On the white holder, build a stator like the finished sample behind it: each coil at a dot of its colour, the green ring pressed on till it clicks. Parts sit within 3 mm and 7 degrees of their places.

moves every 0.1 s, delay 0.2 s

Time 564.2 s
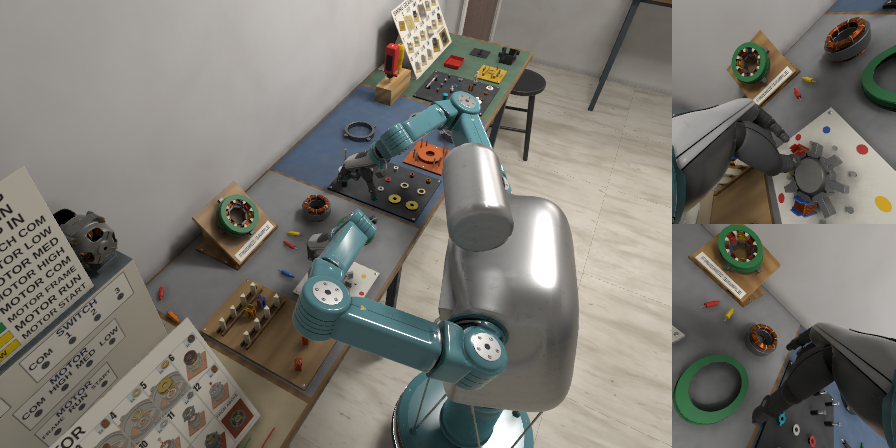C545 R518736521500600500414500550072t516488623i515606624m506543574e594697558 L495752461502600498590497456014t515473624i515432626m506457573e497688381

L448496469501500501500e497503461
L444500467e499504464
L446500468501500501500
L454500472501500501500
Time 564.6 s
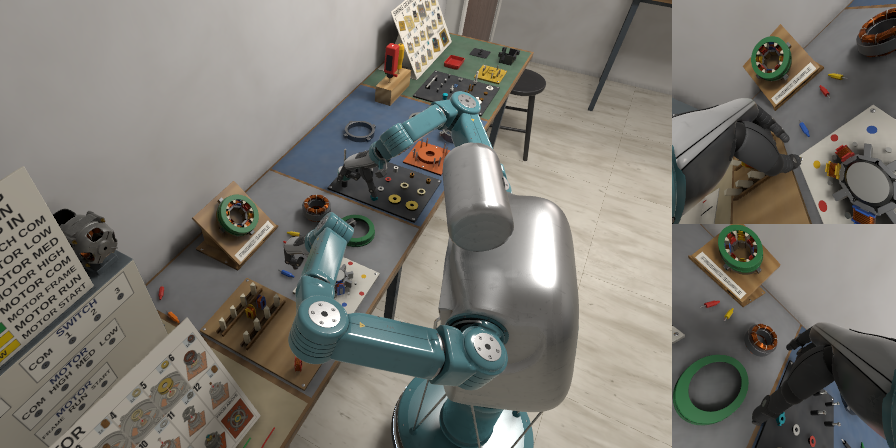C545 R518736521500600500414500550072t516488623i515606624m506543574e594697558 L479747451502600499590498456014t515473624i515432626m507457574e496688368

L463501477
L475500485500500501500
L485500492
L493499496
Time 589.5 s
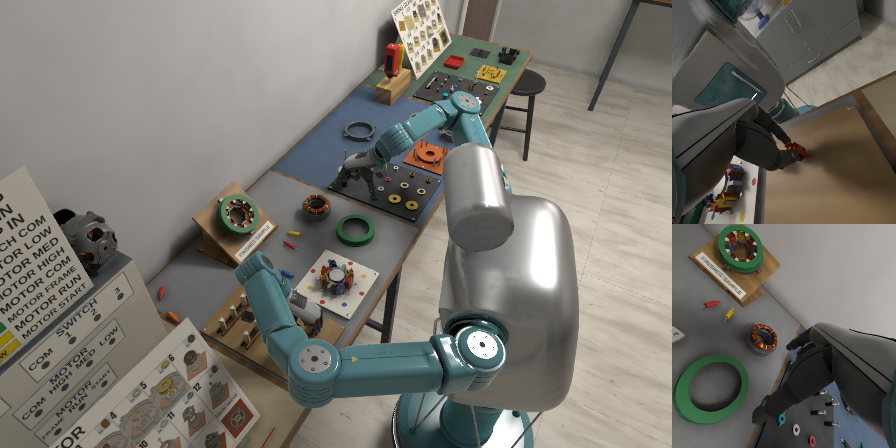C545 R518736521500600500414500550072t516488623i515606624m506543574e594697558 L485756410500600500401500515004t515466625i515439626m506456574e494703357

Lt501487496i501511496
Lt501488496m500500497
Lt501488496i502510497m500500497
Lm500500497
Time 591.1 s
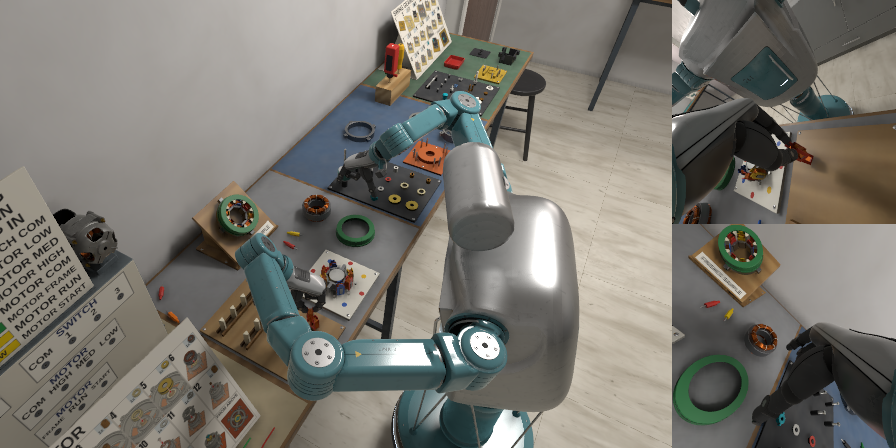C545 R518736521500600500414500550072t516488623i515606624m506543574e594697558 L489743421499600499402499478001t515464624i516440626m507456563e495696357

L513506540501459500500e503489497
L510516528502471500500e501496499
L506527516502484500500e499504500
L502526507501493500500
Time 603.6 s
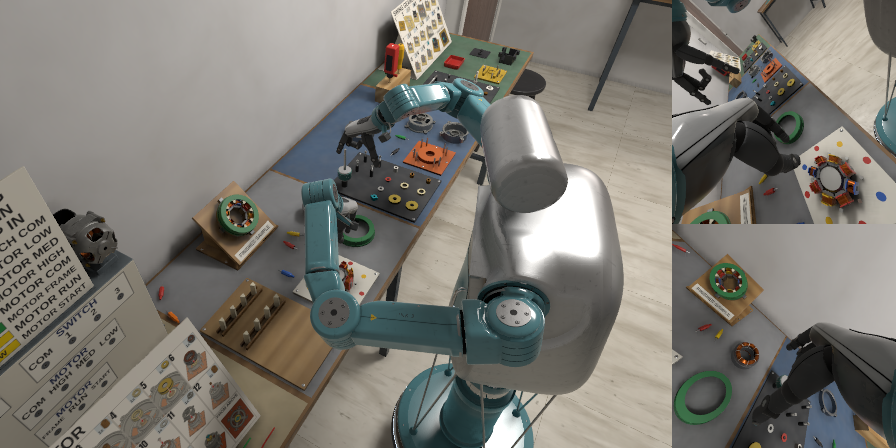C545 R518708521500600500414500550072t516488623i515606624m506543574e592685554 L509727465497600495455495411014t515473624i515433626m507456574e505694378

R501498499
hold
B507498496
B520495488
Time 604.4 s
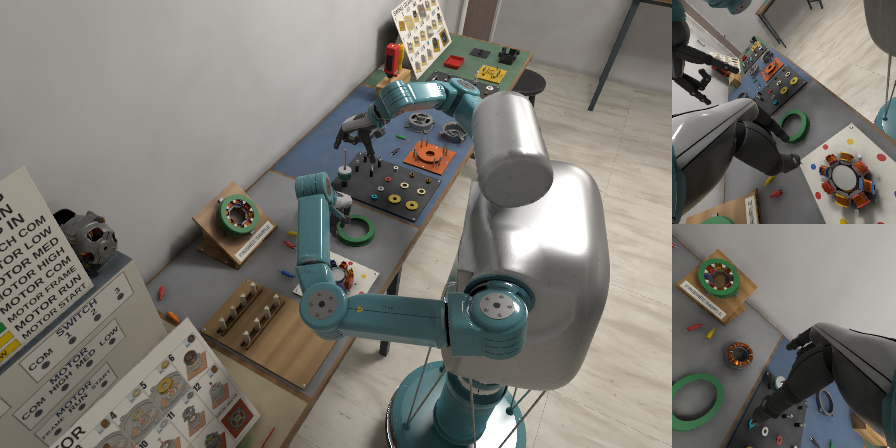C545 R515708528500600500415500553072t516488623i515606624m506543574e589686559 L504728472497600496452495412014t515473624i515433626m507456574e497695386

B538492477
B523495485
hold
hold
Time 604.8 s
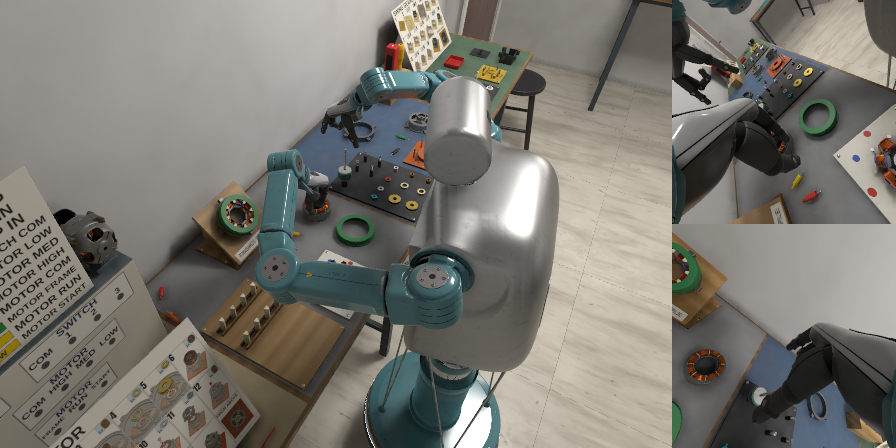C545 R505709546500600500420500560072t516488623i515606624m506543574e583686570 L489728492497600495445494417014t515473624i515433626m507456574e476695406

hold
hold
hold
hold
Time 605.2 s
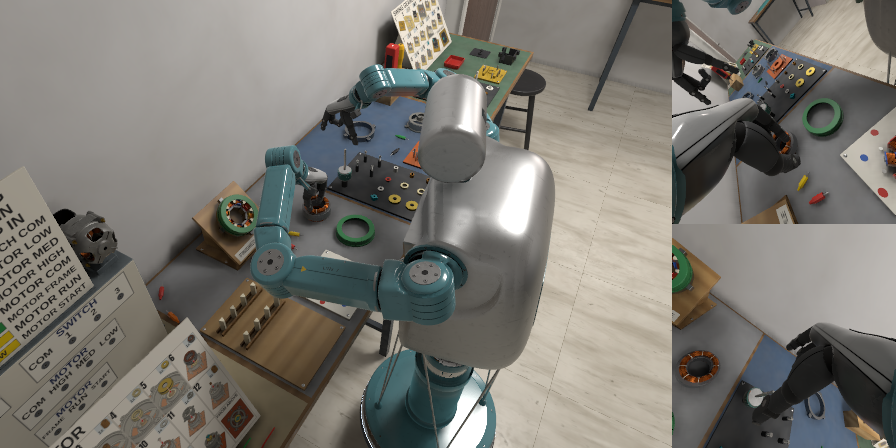C545 R506708547500600500421500561072t516488623i515606624m506543574e583685571 L489727493496600496444495417014t515473624i515433626m507456574e474695408

hold
hold
R501504508500503500500 L491498497
R504508517500507500500 L480496494501500499500
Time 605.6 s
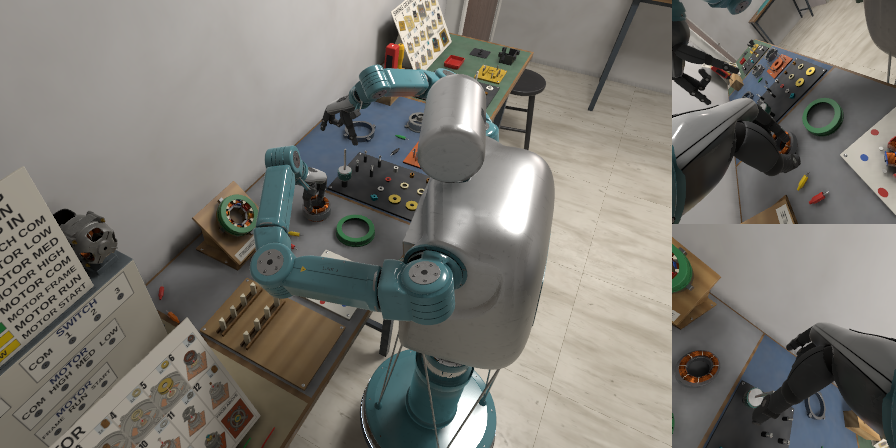C545 R506709548500600500421500561072t516488623i515606624m506543574e583686571 L489728493497600496444494417014t515473624i515433626m507456574e474695408

R507514531499513499500 L464492489502500499500
R510521544499518499500 L451490485502500498500
R512525554499522499500 L451489485502500498500
R514527559499524499500 L459491487502500499500
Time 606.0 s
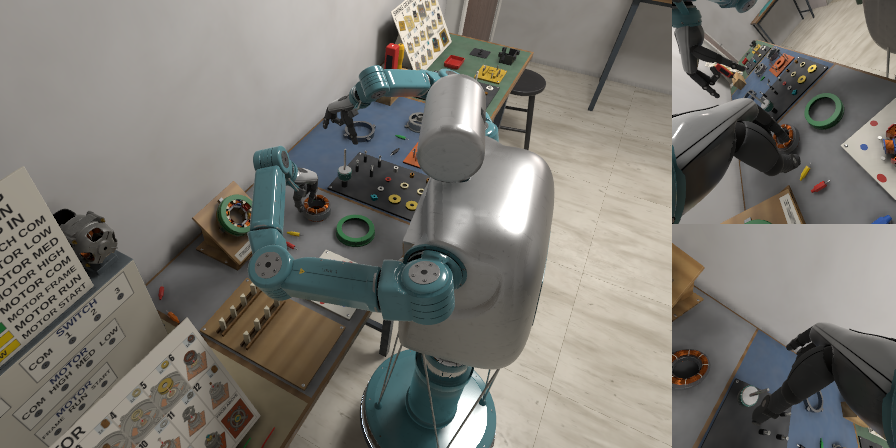C545 R507712555501600499427501569072t516488623i515606624m506543574e586686571 L481726491498600497444496417014t515473624i515433626m507456574e473694406

R514528560499525500500 L472494491
R514528560500525500500 L483496494501500500500
R513528560500524500500 L492498498
R514527561499524500500 L497499499
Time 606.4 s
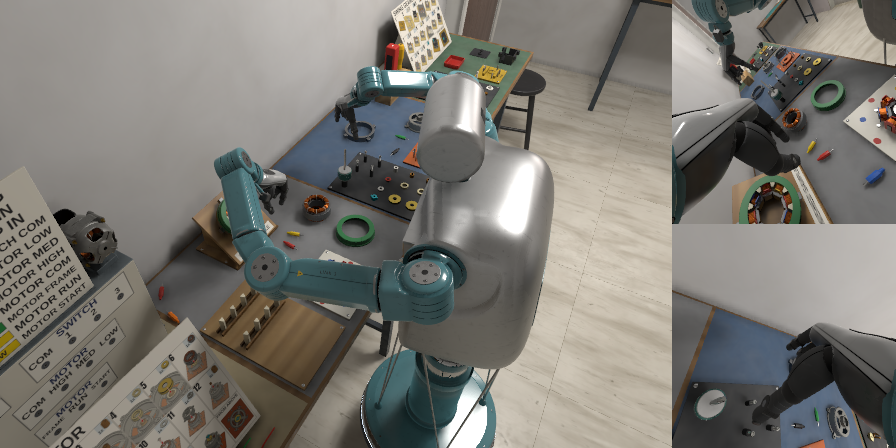C545 R513723579501600497455504589072t516488623i515606624m506543574e595688571 L463722486500600500444500417014t515473624i515433626m507456574e472691404

R514527561499525500500e491505500 L500500500
R513528560500525500500e484505500
R512526557500523500500e479509499
R511525552500521500500e476511497
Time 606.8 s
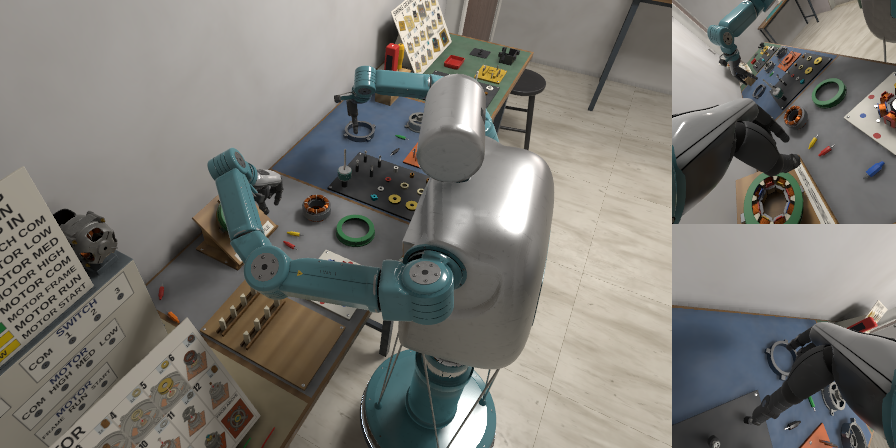C545 R519735605500600494490506599072t516488623i515606624m506543574e594690571 L461722485500600501444500417014t515473624i515433626m507456574e472691404

R509525541500517500500
R506523529500512500500
R503519516501507500500
R500514506
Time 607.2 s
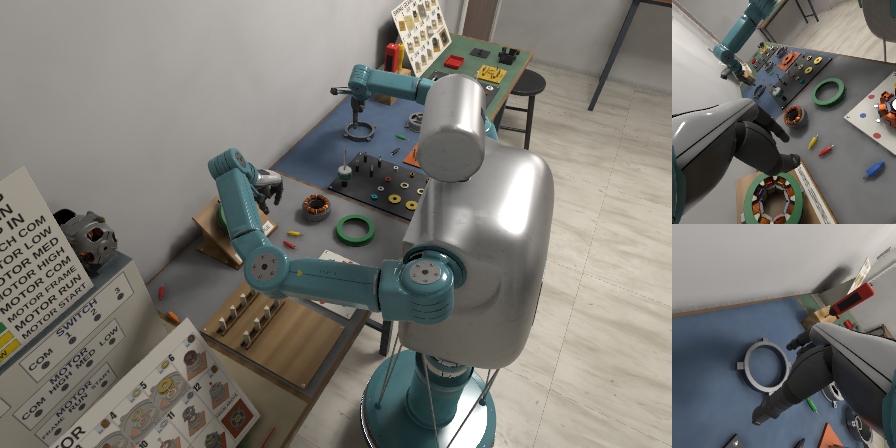C545 R524746627499600493521508598072t516488623i515606624m506543574e584694570 L461722485500600500444500417014t515473624i515433626m507456574e472691404

R499508501
hold
hold
hold
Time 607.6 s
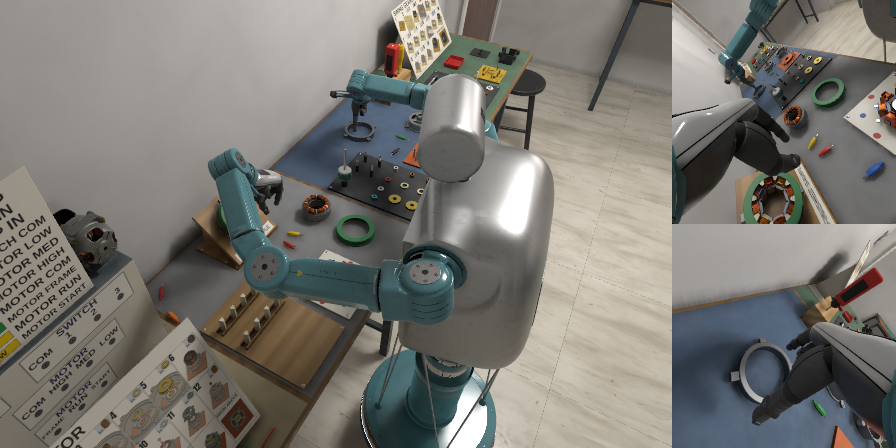C545 R525753631498600493527507596072t516488623i515606624m506543574e580696569 L461722485500600500444500417014t515473624i515433626m507456574e472691404

Rt499499500i500501500m500500501
Rt500493497i501508496m499505511
Rt500485492i504517490m498525533
Rt502480487i505519488m498564538
Rt500483487i505517487m499578522
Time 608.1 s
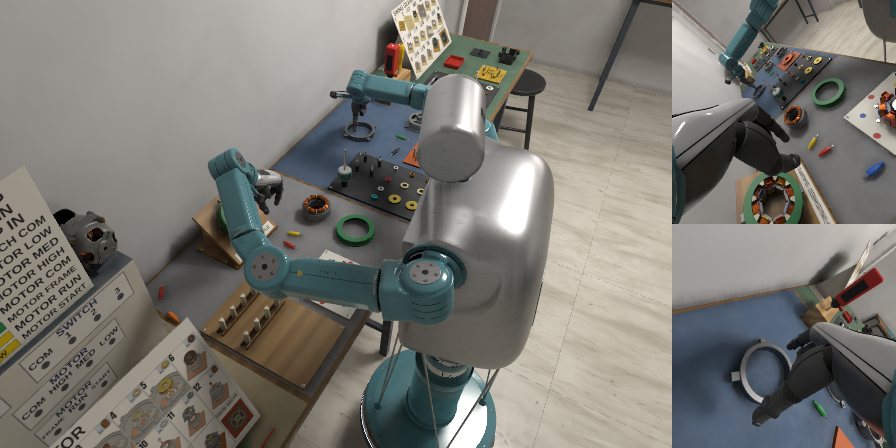C545 R525753631498600494526507596075t515486622i515607623m506544577e580696569 L461722485500600500444500417014t515473624i515433626m507456574e472691404

Rt499489490i503510490m500560503
hold
Rt497498498m500512495
Rt500499499i500501499
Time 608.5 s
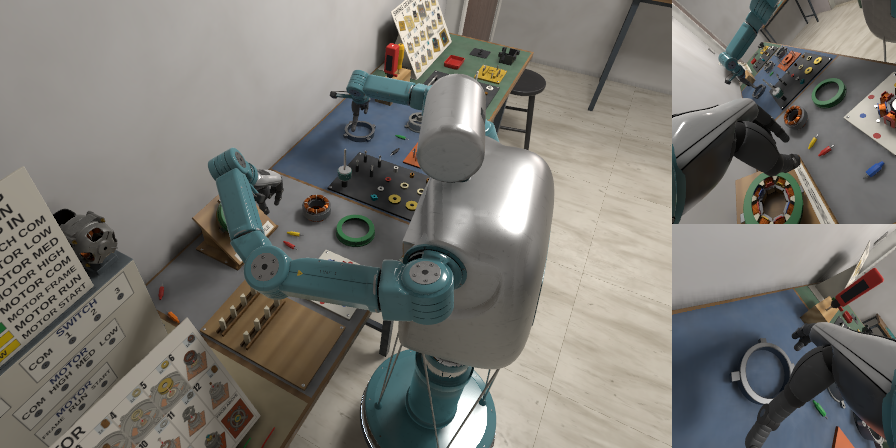C545 R525753631498600493526507596096t516466609i521627609m504618613e580696569 L461722485500600500444500417014t515473624i515433626m507456574e472691404

R499503500t500501501i500500501m500502500
R499508501500501500500t501506504i500496503m500497502
R499514502t500501501i500499501m500499500
R499519502t500507504i500495503m500497501
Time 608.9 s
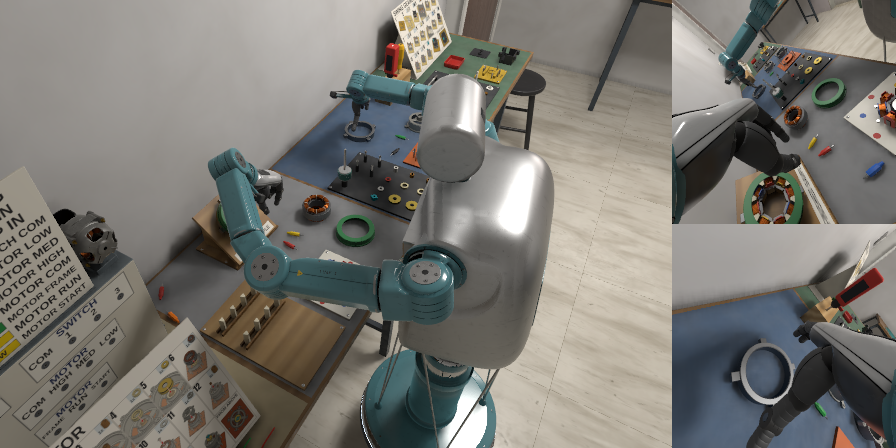C545 R525753631498600493526507596096t515464607i521629607m504630609e580697569 L461722485500600500444500417014t515473624i515433626m507456574e472691404

R500521502500501500500t500499499i500500501m500501500
R500521501t500503502i500499501m500499501
R500518500t500498499m500500501
R500513500t500505505i500494505m500494506
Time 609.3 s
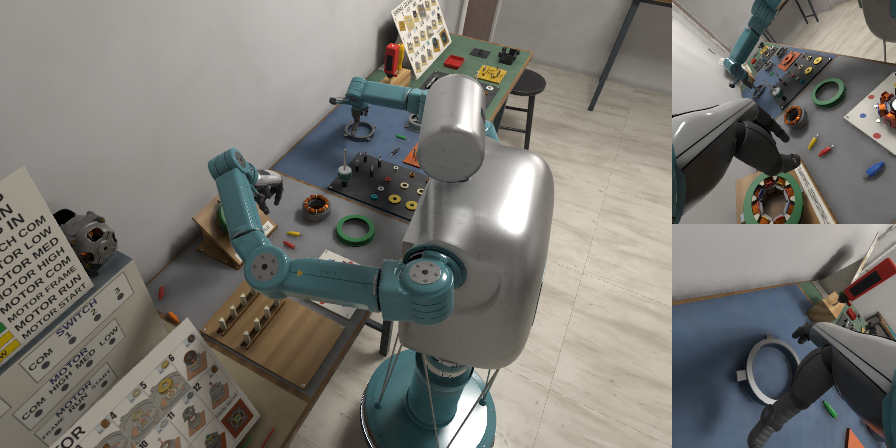C545 R524760632498600493528507596096t515469610i521626610m504627610e577699568 L461722485500600500444500417014t515473624i515433626m507456574e472691404

R500507500t500509507i500489509m500489509
R500503500t500510507i500489508m500488509
Rt500508505i500497502m500487508
Ri500503497m500502498
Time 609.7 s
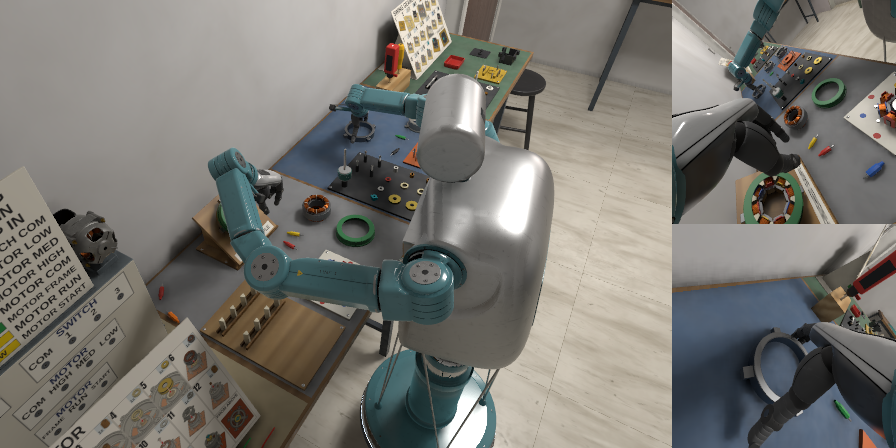C545 R524766632498600493528507596096t515472614i521622614m504623615e576702567 L461722485500600500444500417014t515473624i515433626m507456574e472691404

Rt500503502
Rt500503502
Rt500506503
Rt500507504
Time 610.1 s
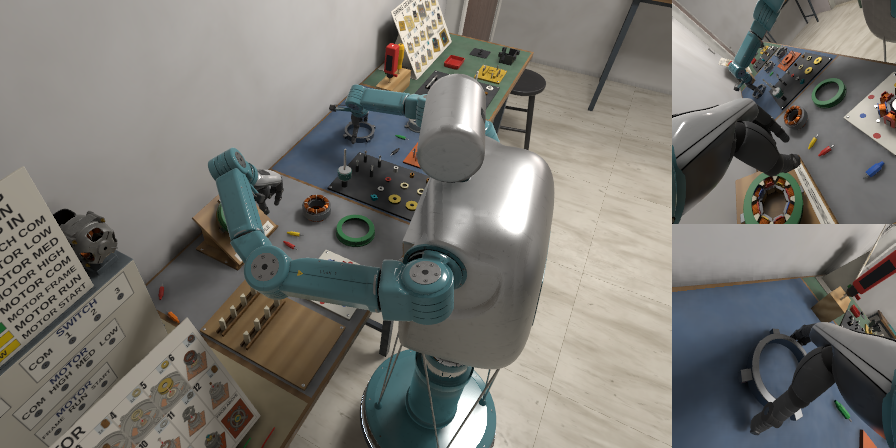C545 R524766632498600494528507596096t515480619i521621614m504619618e576702567 L461722485500600500444500417014t515473624i515433626m507456574e472691404

R500500500t500506503
Rt500508503
Rt500511502
Rt500509502i500498501m500498501
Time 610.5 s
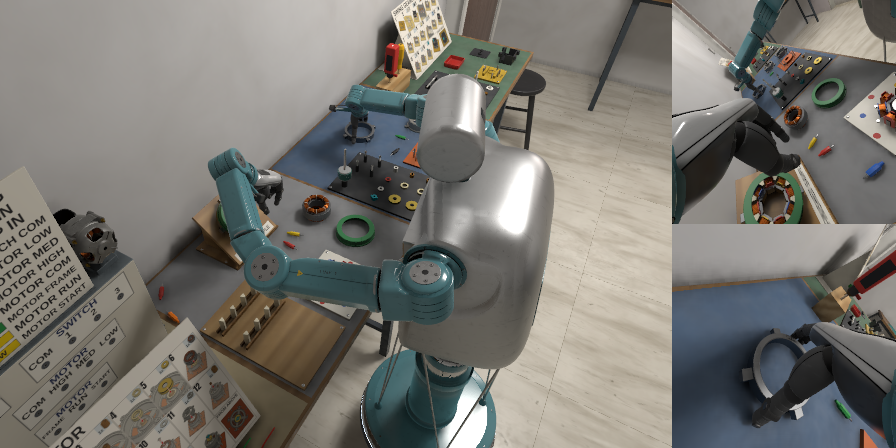C545 R524766632498600493528507596096t515487623i521623613m504621616e576702567 L461722485500600500444500417014t515473624i515433626m507456574e472691404

Rt500516503i499490505m500493502
Rt501528503i499483507m500489503
Rt501537501i499480507m500487503
R501497500
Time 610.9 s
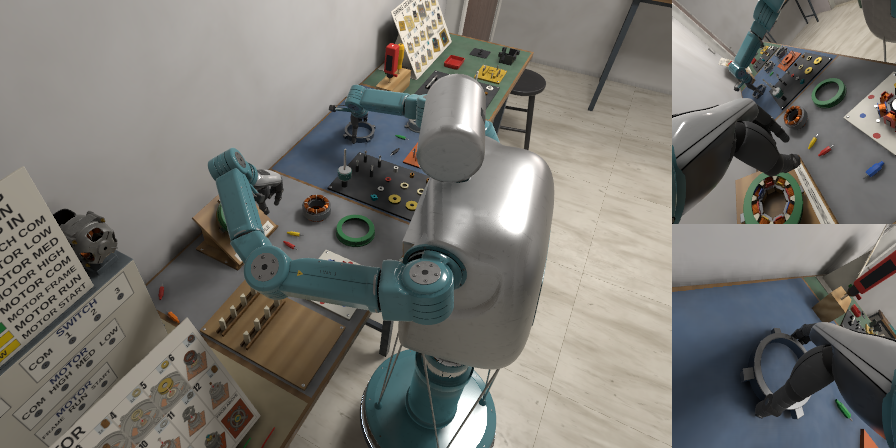C545 R524766632498600493528507596096t515495625i521620614m504620617e576702567 L461722485500600500444500417014t515473624i515433626m507456574e472691404

R501491500t501535501m500487503
R500479501
R499465500
R499457498
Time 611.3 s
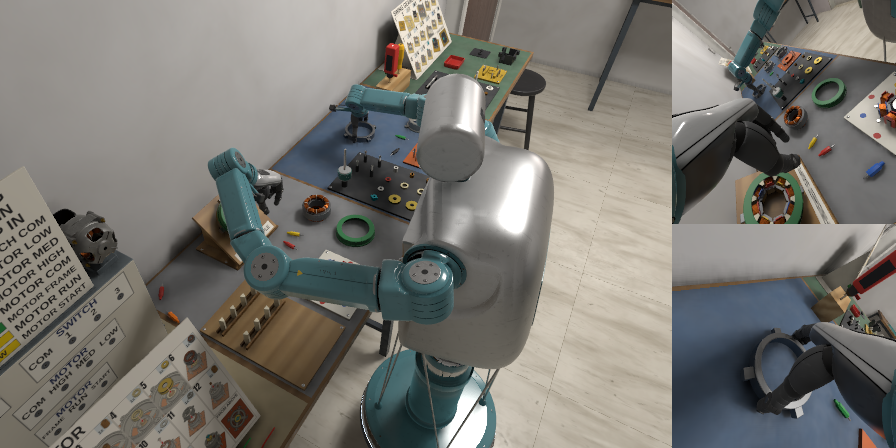C545 R525766632499600493528507596096t515499625i521618615m504619617e576702567 L461722485500600500444500417014t515473624i515433626m507456574e472691404

R500452495
R500457486e514484505
R501468474501500500500e519487505
R501479461502500499500e522492503
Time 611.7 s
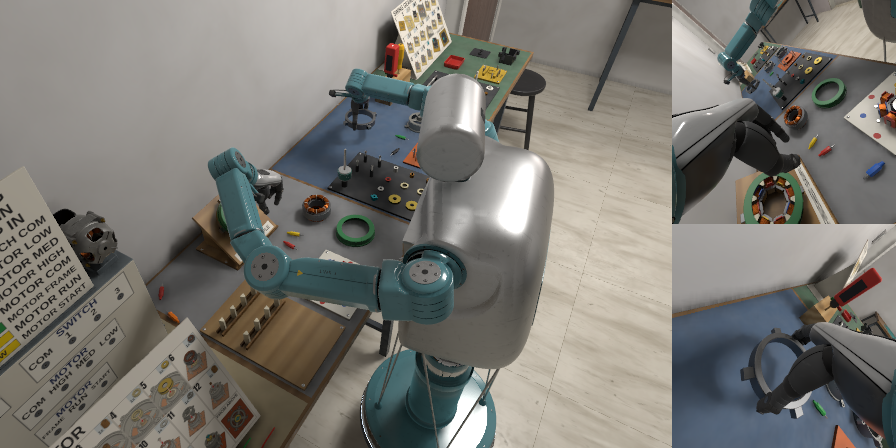C545 R524749631498600493528507596096t515498625i521618615m504619617e580696569 L461722485500600500444500417014t515473624i515433626m507456574e472691404

R501486450502500499500e521495502
R501491447502500499500e516496501
R502493451502500499500
R501494459502500499500
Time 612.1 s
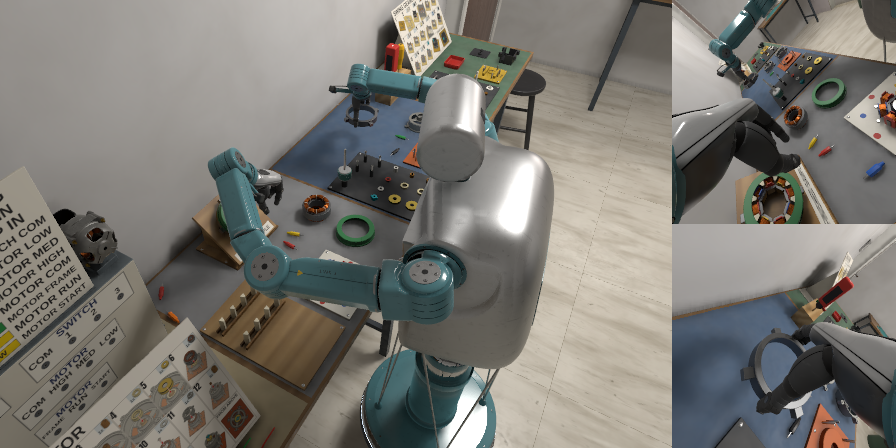C545 R525739616498600496528504596096t515498625i521618615m504619617e589692571 L461722485500600500444500417014t515473624i515433626m507456574e472691404

R501495467
R500496476500500499500
R500497484
R500498491
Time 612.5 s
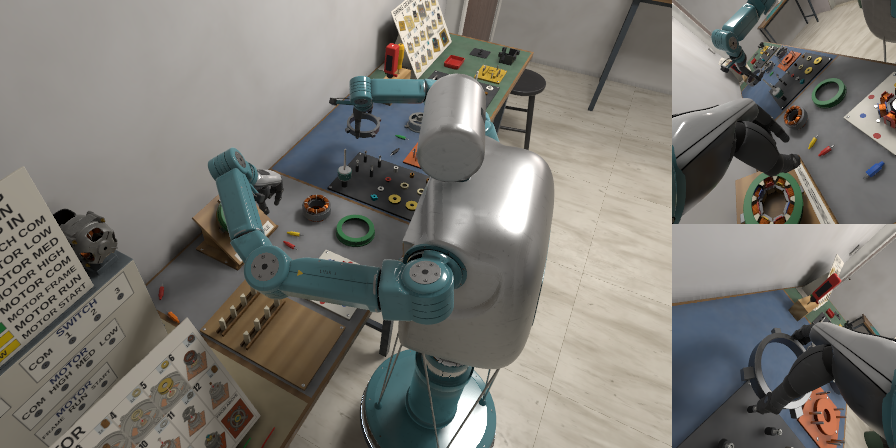C545 R525737598499600500528500596096t515498625i521618615m504619617e592691571 L461722485500600500444500417014t515473624i515433626m507456574e472691404

R500498496
hold
Rt499534501
hold
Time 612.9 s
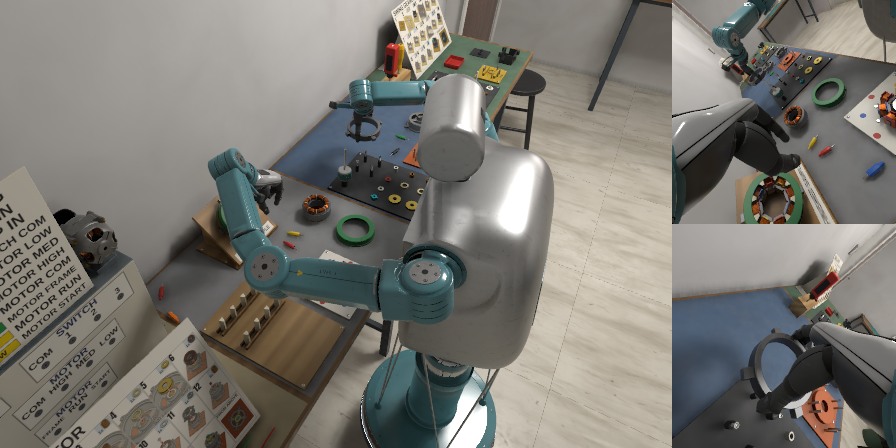C545 R525737594499600500528501596096t515498625i521618615m504619617e592692571 L461722485500600500444500417014t515473624i515433626m507456574e472691404

B498502497
B493508487
B487518472
R502496498501500500500 L501499498500500500500 B481527458
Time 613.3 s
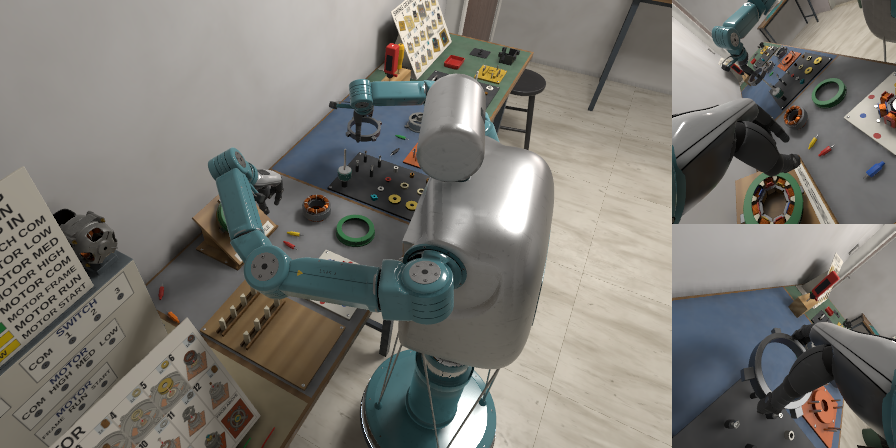C545 R526737593500600499528501596096t514498625i521618615m504619617e592692570 L461722485500600500444500417014t515473624i515433626m507456574e472691404

R501496498 B476534447
B472540439
B469544433
B468546429
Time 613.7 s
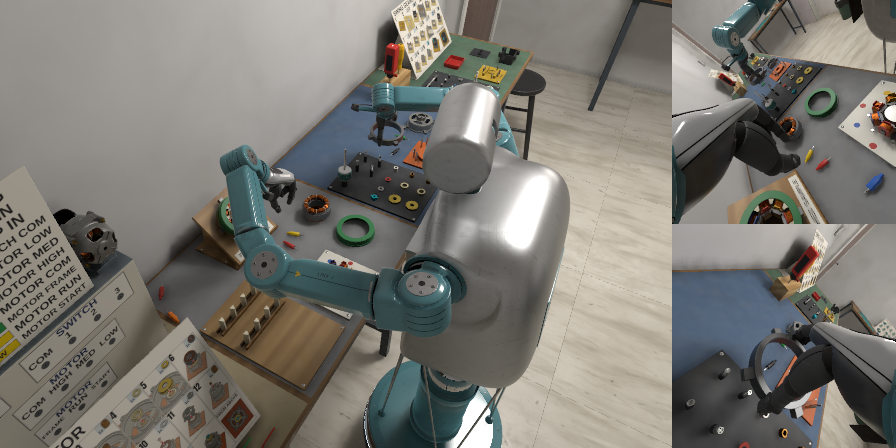C545 R548737586500600500539500592096t514498625i521618615m504619617e611692555 L471722487500600500434500425014t515473624i515433626m507456574e472691405

Rt501534501i500483506m501486504 B469546429
B471543433
B473539440
L500500500 B477533449
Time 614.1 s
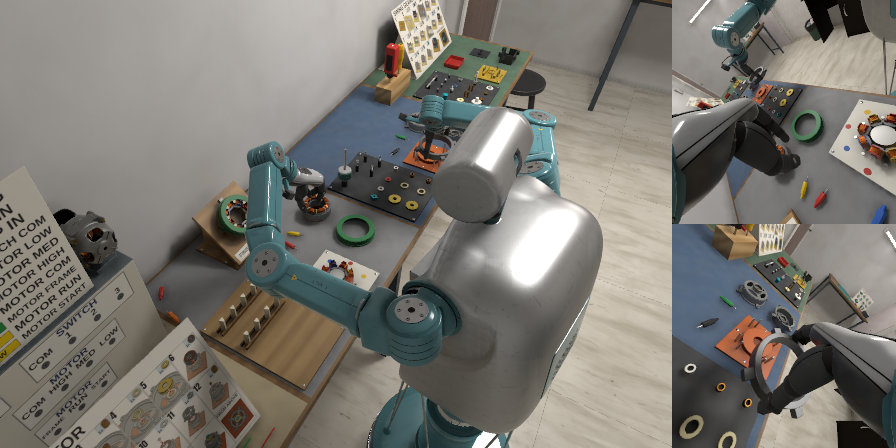C545 R586737566499600500558500581096t514498625i521618615m504619617e641692523 L489722485500600500420500441014t515473624i515433626m507456574e473691405

B482525460
B487517472
B494508487
hold
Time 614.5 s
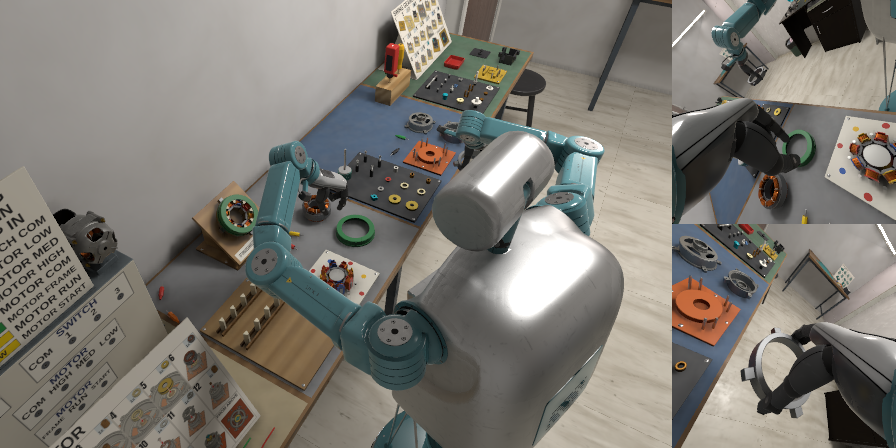C545 R611736546499600500571500571096t514498625i522618615m505619618e658692494 L502721482500600500411500454014t515473624i515433626m507456574e473691406

Rt502534501i499484506m500486503
hold
hold
hold
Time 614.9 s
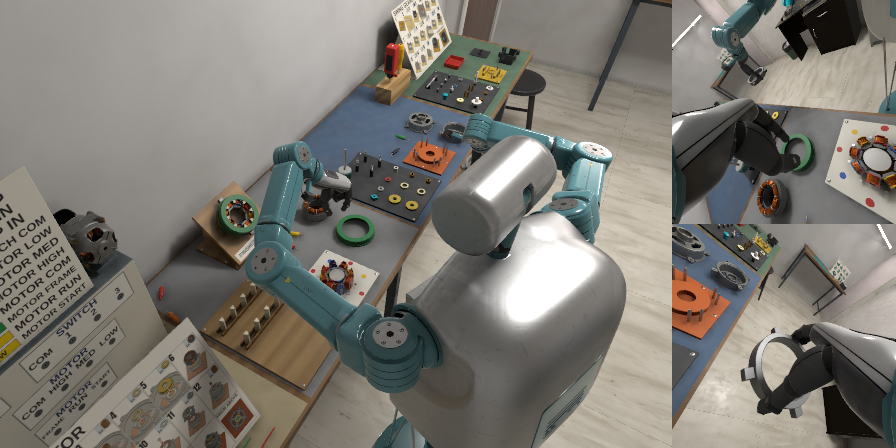C545 R614737544499600500572500569096t514498625i522618615m505619618e660692490 L504722482500600500410500456014t515473624i515433626m507456574e473691406

hold
R495499496500499500500
R489499491500497500500
R479499483500494500500
